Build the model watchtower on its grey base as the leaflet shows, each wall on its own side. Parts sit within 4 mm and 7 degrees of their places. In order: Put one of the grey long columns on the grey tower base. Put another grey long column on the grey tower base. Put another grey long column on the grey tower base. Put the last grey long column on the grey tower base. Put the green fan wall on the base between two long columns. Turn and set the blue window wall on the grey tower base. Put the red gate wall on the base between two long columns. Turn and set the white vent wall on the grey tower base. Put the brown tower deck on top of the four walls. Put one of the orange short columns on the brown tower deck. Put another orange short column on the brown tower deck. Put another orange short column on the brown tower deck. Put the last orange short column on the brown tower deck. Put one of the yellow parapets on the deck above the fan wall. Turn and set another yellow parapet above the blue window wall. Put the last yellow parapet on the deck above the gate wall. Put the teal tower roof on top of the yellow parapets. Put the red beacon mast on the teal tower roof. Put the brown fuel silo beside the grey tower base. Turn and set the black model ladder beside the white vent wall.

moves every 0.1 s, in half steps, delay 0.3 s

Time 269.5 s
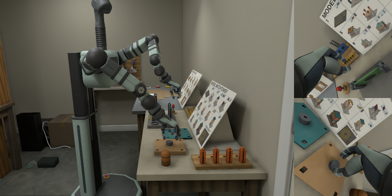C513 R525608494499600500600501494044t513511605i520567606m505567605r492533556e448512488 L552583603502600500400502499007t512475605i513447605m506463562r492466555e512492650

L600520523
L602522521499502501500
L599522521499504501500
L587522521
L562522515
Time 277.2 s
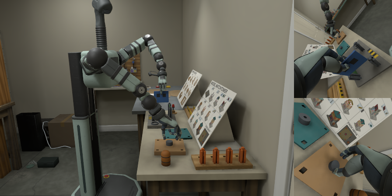C513 R525608494499600500600501494044t513511605i520567606m505567605r492533556e448513488 L523577613500600495497505600000t513468605i514455606m506463560r492466553e503489693

L499512501500502500500
L499512501
hold
hold
hold
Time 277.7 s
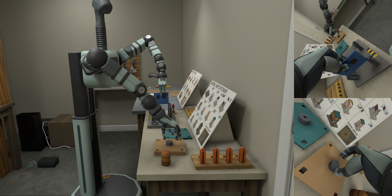C513 R525608494499600500600501494044t513511605i520567606m505567605r492533556e448513488 L523580613500600496498504600000t513468605i514455606m506463560r492466553e505490692

L497520503
L497542503
L500560503499500501500
L500568503
L499560504497502500500
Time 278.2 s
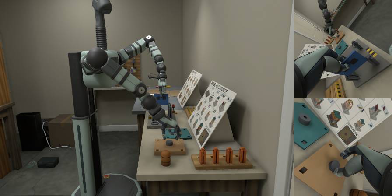C513 R525608494500600500600500494044t513511605i520567606m505567605r492533556e448513488 L523585613500600496498504600000t513468605i514455606m506463560r492466553e507494691

L497544503
L497526503
L496512501
hold
hold
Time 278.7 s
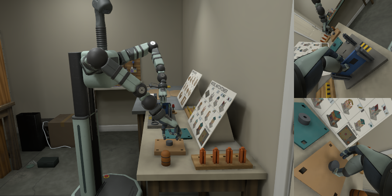C513 R525608494499600500600501494044t513511605i520567606m505567605r492533556e448513488 L523600613499600494499506600000t513468605i514455606m506463560r492466553e512503688

hold
L499498501t501498500
Lt500501500i500499500
L499498501
hold
L499496501t500500499i499497501
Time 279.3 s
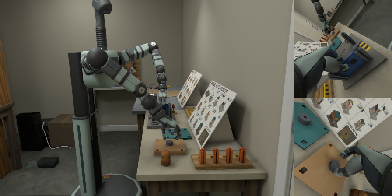C513 R525608494499600500600501494044t513511605i520567606m505567605r492533556e448513488 L523600613499600494499506600000t512469605i514455606m506463560r492466553e512503688

L499492501t500501500i499496501
L499476501t500504500i499492500
L501454504500498500500t500507500i499490499m500500501r500500501
L510432507501494501500t500505500i499493499m500500502r500500502e477462522
L521420510501486501500t501501500i500497500
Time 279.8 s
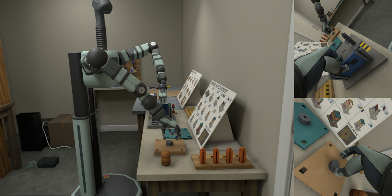C513 R525608494499600500600501494044t513511605i520567606m505567605r492533556e448513488 L523599613499600494499506600000t512471605i513453606m506463560r492466553e512503688

L539436518500476500500t500499500
L555464525500466500500
L563490528501462501500
L565504526501462501500
L563512525503462500500
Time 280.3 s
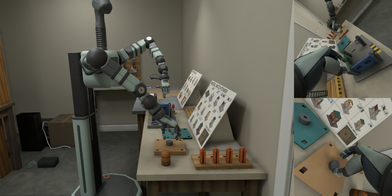C513 R525608494500600500600500494044t513511605i520567606m505567605r492533556e448513488 L530582616500600494485505599008t512475605i513446606m506463562r492466555e506493693

L560512525503462500500
L560510525500464500500
L562510526500464500500
L562510526501462499500
L560510525503462500500
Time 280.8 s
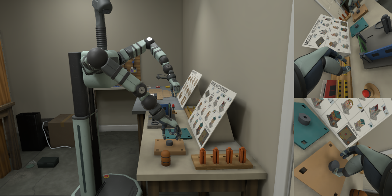C513 R525608494499600500600501494044t513511605i520567606m505567605r492533556e448513488 L548584622500600496451503587007t512475605i513446606m506463562r492466555e506494694

L560512525501462501500
L563510525500462500500
L563510525501462499500e517520478
L560510525503464500500
L560510525501464501500
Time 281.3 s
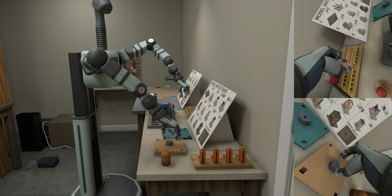C513 R525608494499600500600501494044t513511605i520567606m505567605r492533556e448513488 L567588630500600497421502561007t512475605i513446606m506463562r492466555e510498689

L562510526500462500500
L562512526501462499500
L560512525503462500500
L556512523503464500500
L551514521501468499500
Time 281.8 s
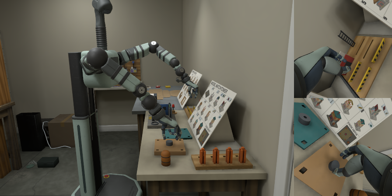C513 R525608494499600500600501494044t513511605i520567606m505567605r492533556e448513488 L585591637500600499405501530007t512475605i513446606m506463562r492466555e514503681

L538516516500476500500
L524516513500486500500
L510510507500494500500
hold
hold
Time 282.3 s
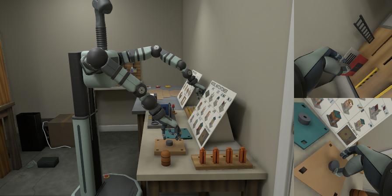C513 R525608494499600500600501494044t513511605i520567606m505567605r492533556e448513488 L597595641500600500400500505007t512475605i513446606m506463562r492466555e518510672

hold
hold
L496514501501498499500
L493530501
L493536501
L496530501
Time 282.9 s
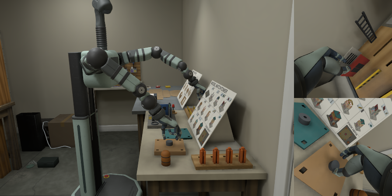C513 R525608494499600500600501494044t513511605i520567606m505567605r492533556e448513488 L598597642500600500400500503007t512475605i513446606m506463562r492466555e519512670

L496516501
L499504501
hold
Lt500497500i500503500
Lt500493500i500507500
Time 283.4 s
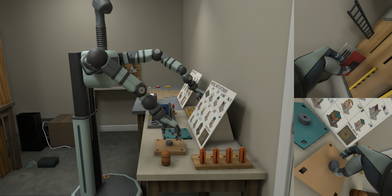C513 R525608494499600500600501494044t513511605i520567606m505567605r492533556e448513488 L597603642500600500400500503007t512475605i513446606m506463562r492466555e519516669

hold
Lt500493499i501507499
L497496503t500494499i501507499
L497478503t501497499i501504499
L497458503m500500499r500500499
L494432500m500500498r500500498
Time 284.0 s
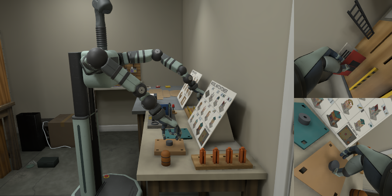C513 R525608494499600500600501494044t513511605i520567606m505567605r492533556e448513488 L597603641500600500400500503000t512468605i513454606m506463562r492466555e519516669

L489418497i500501499
L465422487e486446520
L440438475
L421458465
L410474459500498500500
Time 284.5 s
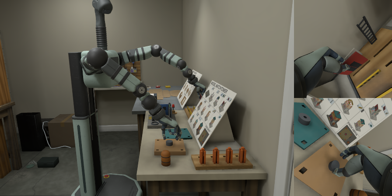C513 R525608494499600500600501494044t513511605i520567606m505567605r492533556e448512488 L596588641500600500400500503000t513470605i514457605m506463560r492466553e516504673

L406482458
L407484459
L406486460
L406484458500498500500
L407484459e493478467
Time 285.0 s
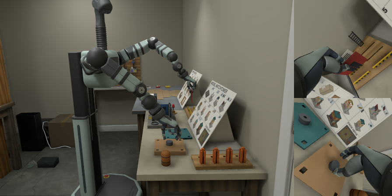C513 R525608494499600500600501494044t513511605i520567606m505567605r492533556e448512488 L573579630501600500400501502000t513470605i514457605m506463560r492466553e512492675

L406484458e494480462
L407484459499498501500
L407484459
L407484459
L404486459
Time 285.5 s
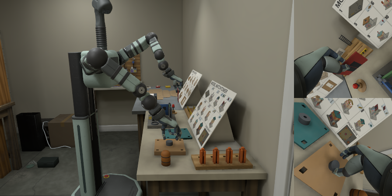C513 R525608494499600500600501494044t513511605i520567606m505567605r492533556e448513488 L548575618501600500400501501000t513470605i514457605m506463560r492466553e509484666

L406484458500498503500e459460417
L407486459e452462416
L414494463500498500500e459480423
L426506469
L451520481499498501500
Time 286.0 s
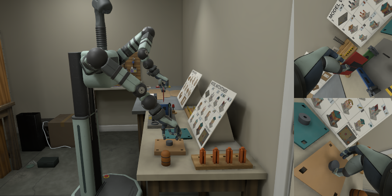C513 R525608494499600500600501494044t513511605i520567606m505567605r492533556e448512488 L525572607500600500400500500000t513470605i514457605m506463560r492466553e503476650

L479526493
L494518500
L497506503
hold
hold
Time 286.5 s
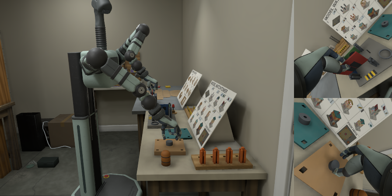C513 R525608494499600500600501494044t513511605i520567606m505567605r492533556e448512488 L509575599500600500400500498000t513470605i514457605m506463560r492466553e495475633

hold
hold
hold
L501504507499496499500
L501508510500494497500
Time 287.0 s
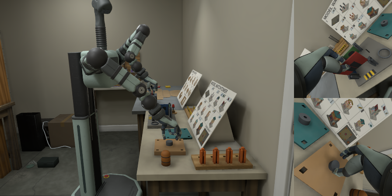C513 R525608494499600500600501494044t513511605i520567606m505567605r492533556e448513488 L509575599500600500400500498000t513470605i514457605m506463560r492466553e496476633

hold
hold
hold
hold
hold
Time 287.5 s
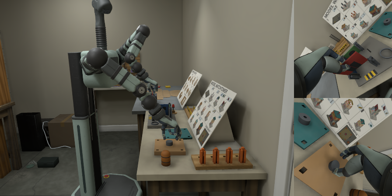C513 R525608494499600500600501494044t513511605i520567606m505567605r492533556e448513488 L509577600501600500400501496000t513470605i514457605m506463560r492466553e496477631

hold
L499506501
L500512503
L500514503
L497514503
L497512503
L497510503
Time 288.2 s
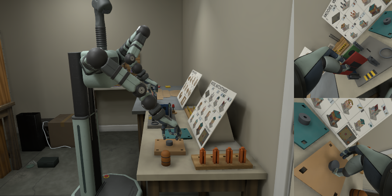C513 R525608494499600500600501494044t513511605i520567606m505567605r492533556e448513488 L509578600501600500400501496000t513470605i514457605m506463560r492466553e496478631

L499506501
hold
L499500504
hold
L497502503
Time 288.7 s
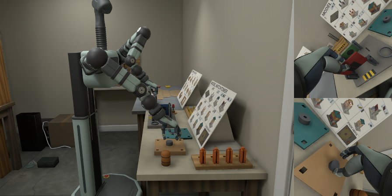C513 R525608494499600500600501494044t513511605i520567606m505567605r492533556e448513488 L509581600501600500400501496000t513470605i514457605m506463560r492466553e497480628

L499520501
L499540501497498500500
L499558501
L499568501
L497560503e515556472
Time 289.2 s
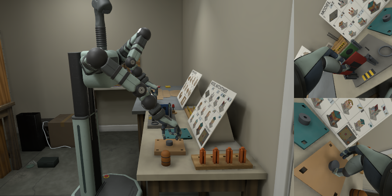C513 R525608494499600500600501494044t513511605i520567606m505567605r492533556e448512488 L509585600501600500400501496000t513470605i514457605m506463560r492466553e497482627

L497544503
L497524503
L497510503
hold
hold
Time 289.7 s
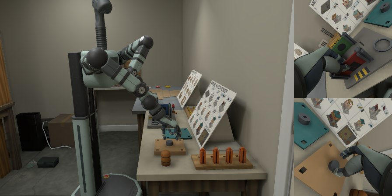C513 R525608494499600500600501494044t513511605i520567606m505567605r492533556e448512488 L510600600501600499400501495000t513470605i514457605m506463560r492466553e500496619

hold
Lm500500499
Lt500499500
Lt500501500m500500501
Li500499501m500500501
L499496501t500500499
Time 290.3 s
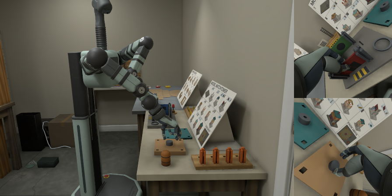C513 R525608494499600500600501494044t513511605i520567606m505567605r492533556e448512488 L509600600501600499400501495000t513470605i514457605m506463559r492466553e500496619

L499492501t500500499i499497501
L499474504t500503500i499496501
L499454504t500506500i499492500r500500501
L499428501i499492499m500500501
L501410504t500502500m500500502r500500502
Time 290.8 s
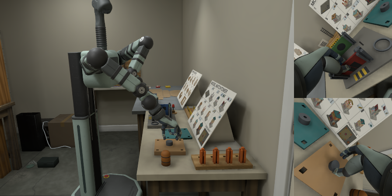C513 R525608494499600500600501494044t513511605i520567606m505567605r492533556e448512488 L509598600501600499400501495001t512472605i513454606m506463560r492466553e500494620

L521408516t500499500
L545420529i500499500e510448596
L567450543500502500500
L587480552500504500500
L597492554500504500500
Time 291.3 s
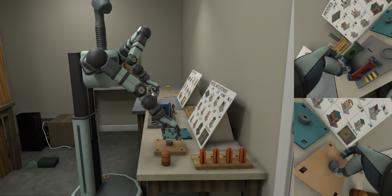C513 R525608494500600500600500494044t513511605i520567606m505567605r492533556e448512488 L514576603501600499400501495008t512476605i513446605m506463562r492466555e498476637

L595494552501504501500
L594494551
L595494547501504499500
L598496544
L600496543e515530547
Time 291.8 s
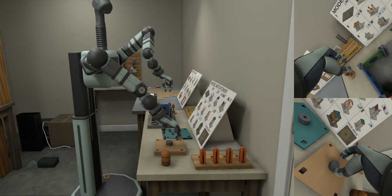C513 R525608494499600500600501494044t513511605i520567606m505567605r492533556e448513488 L537573616500600499400500498008t512475605i513447605m506463562r492466555e504477659

L600496540500502500500
L600496540500504500500
L600494537
L600494534
L600496534500502500500
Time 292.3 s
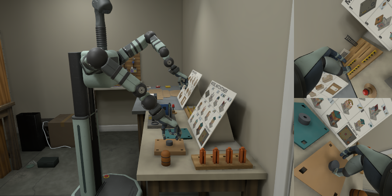C513 R525608494499600500600501494044t513511605i520567606m505567605r492533556e448512488 L568572628500600500400500501008t512475605i513447605m506463562r492466555e509485674

L601496533
L603498534500502497500
L599506533500502497500
L577536528
L551568521499500499500
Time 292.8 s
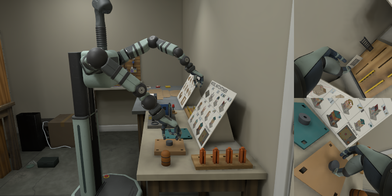C513 R525608494499600500600501494044t513511605i520567606m505567605r492533556e448512488 L593571636499600500400499502008t512475605i513447605m506463562r492466555e513493671

L524586513
L506586506
L497568503
L494546503
L496522501
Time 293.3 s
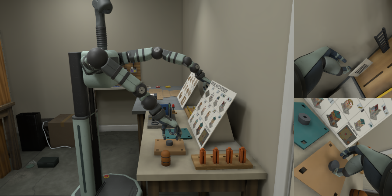C513 R525608494499600500600501494044t513511605i520567606m505567605r492533556e448512488 L609589641500600500400500504008t512475605i513447605m506463562r492466555e520516660

L496506501
L497498503
hold
L494502503
L494516503
L493532501501500499500
